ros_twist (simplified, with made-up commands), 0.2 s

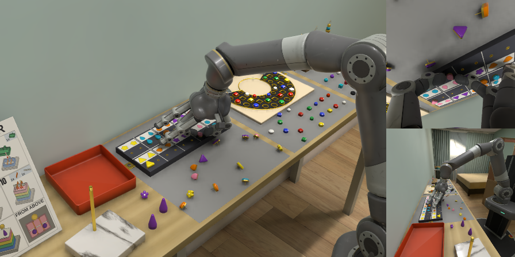R 602 -254 27, 22 -11 -97, 81 58 12, 17, tips 0 -22 158, 30 119 162, 0 19 160, -30 120 161. Base. Camera 217 899 939, 27 -76 -59, -93 -37 5

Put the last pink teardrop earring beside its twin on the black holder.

twist: {linear: {x: 0.000, y: 0.000, z: 0.007}, angular: {x: 0.00, y: 0.00, z: 0.00}}
gripper: {position: 0.018}
thumb: {thumb_x: 0.000, thumb_y: 0.000, thumb_z: 0.000}
index: {index_x: 0.000, index_y: 0.005, index_z: -0.005}
middle: {middle_x: 0.000, middle_y: 0.000, middle_z: 0.000}
ring: {ring_x: 0.000, ring_y: 0.007, ring_z: -0.007}
cmd_vel: {linear: {x: 0.000, y: 0.000}, angular: {z: 0.00}}
